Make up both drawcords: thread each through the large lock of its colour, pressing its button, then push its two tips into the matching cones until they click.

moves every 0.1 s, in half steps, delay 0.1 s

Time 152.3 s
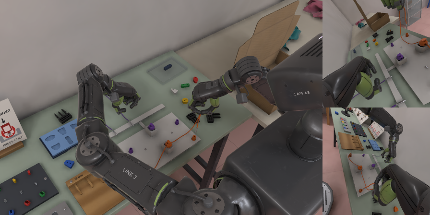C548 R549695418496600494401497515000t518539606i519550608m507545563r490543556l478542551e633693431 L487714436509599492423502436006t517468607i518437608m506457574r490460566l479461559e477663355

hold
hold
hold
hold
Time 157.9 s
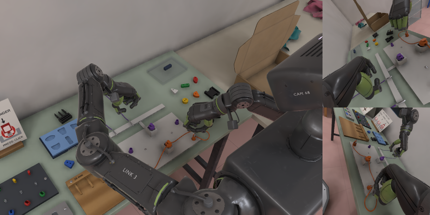C548 R548716416496600500401496515000t517540607i519551608m506544573r490540565l478539559e642700421 L487714436509599492423502436006t517468607i518437608m506457574r490460566l479461559e477663355

Rm500500497r500500497
R501500498m500500497r500501498l500501498
R501502498r500501498
R503506499m500500498r500501498l500501499
R503508499t501502499
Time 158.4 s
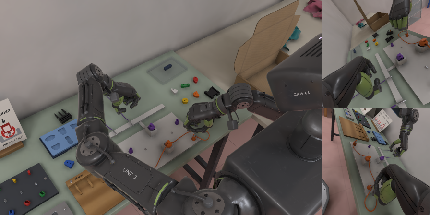C548 R548717416496600500401496515000t517540607i519551608m507544569r490541562l479540556e642700420 L487714436509599492423502436006t517468607i518437608m506457574r490460566l479461559e477663355

R501508498
R499508497t500502498
R499508497
R501508498
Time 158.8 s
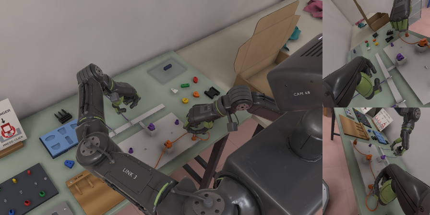C548 R548719417496600501401496515000t517540607i519551608m507544568r490541561l479541555e643700419 L487714436509599492423502436006t517468607i518437608m506457574r490460566l479461559e477663355

R501510498t502510494i502491494
R501514498t503518489i504484489m500500499r500500499l500500499
R502518496t504522485i505481485m500500497r500501498l500500498
R503522497r500501497
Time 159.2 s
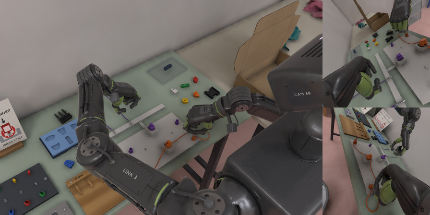C548 R548720417495600501401495515000t517540605i520550606m507544568r490541560l478541555e644700419 L487714436509599492423502436006t517468607i518437608m506457574r490460566l479461559e478663355

R503524499m500500497l500501498
R503528499m500501498r500501498l500501498
R500498500500500500500m500501498r499501498l500501498
R503498499499500497500
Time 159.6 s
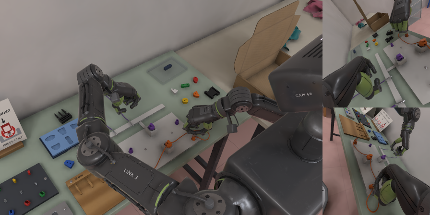C548 R548720416495600501401494515000t517540604i520550606m507544564r490542558l478541552e644700419 L487714436509599492423502436006t517468607i518437608m506457574r490460566l479461559e478663355

hold
Rt504522484i505480484
hold
hold
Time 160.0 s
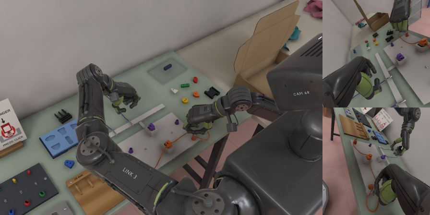C548 R548719417496600500401496515000t517541606i519550607m507545563r489543556l478542551e644700419 L487714436509599492423502436006t517468607i518437608m506457574r490460566l479461559e477663355

R502496496501500498500 L506532481
R502490496 L511560470500502500500
R502482496 L510554476
R501472498 L508532492
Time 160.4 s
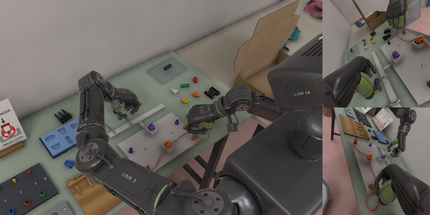C548 R548718416496600501401496515000t517541606i519550607m507545563r489543556l478542551e643700420 L488722432509599492422502437006t517468607i518437608m506457574r490460566l479461559e477669351

R501462498t504523483i505480483 L504516500
R501456498
R501460498t504519487i504484487
R499468497t504518488i504485488
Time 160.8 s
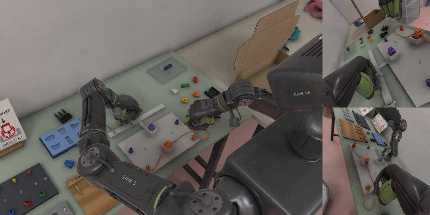C548 R548712417496600501401496515000t517541606i519550607m507545563r489543556l478542551e640699423 L489726432509599492422502437006t517468607i518437608m506457574r490460566l479461559e478670351

R499480497t503517489i503486489m500500499r500501499
Rt503514490i503489491m500501497r500501498l500501498
Rt502510493i502492494r500501498
Rt502506495i502495496m500501497r500501498l500501498
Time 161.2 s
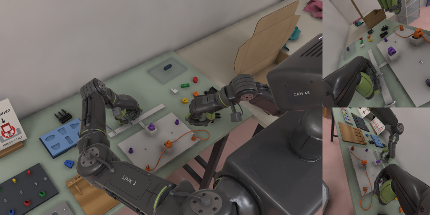C548 R548707417496600501401496515000t517541606i519550607m507545562r490543555l478542551e638698425 L489725432509599492422502437006t517468607i518437608m506457574r490460566l479461559e478670351

Rt501501498i501500499m500501498r500501498l500501498
Rt500499499i499501500m500500502r500500501l501499501 L501500498
Rm500498505r500499503l501498503 L503504499
Rm500498506r500498504l501498504 L502506501
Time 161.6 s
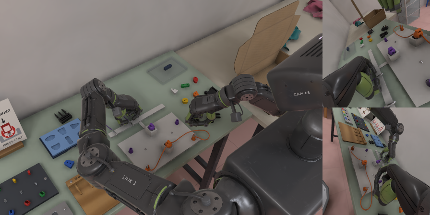C548 R548707417496600501401496515000t517540605i521551607m507546560r490544554l477543549e638698425 L489726432509599492422502437006t517468607i518437608m506457574r490460566l479461559e478670351

Rm500499505r500498504l501499504 L502506501
Rt502509495i502492495m500500504r500499503l501499503 L502506501
Rt503517489i504485489m500500501 L502506501
Rt503515491i504488491m500500497r500501497l500501498 L500498496
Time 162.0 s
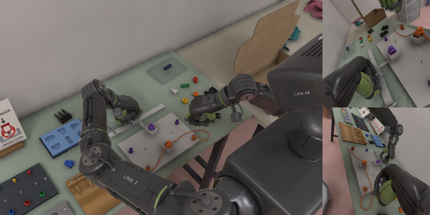C548 R548707416496600501401496515000t517540605i519551607m507544567r490541559l478541554e638698425 L489727433509599492422502437006t517468606i518437608m506457574r490460566l479461559e479670352

Rt502510494i503493495m500500497r500501497l500501498 L500496496
Rt501505497i502497498m500500497l500501498 Lt500501500
Rt500500499i501501501m500500497r500501498l500501498
Rt500499500i501502501m500501499l500500499
